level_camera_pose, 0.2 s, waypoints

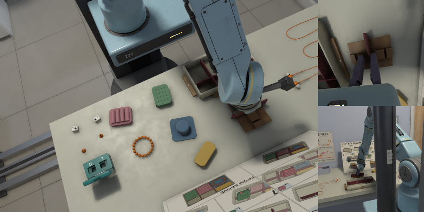R 164 608 282, 32 94 14, 40 0 -92, 15. Base. Camera 1419, -12 89 44, 99 13 0
R541652320532594514540500408015 B500500500

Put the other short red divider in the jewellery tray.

R541652321532594514540500408015
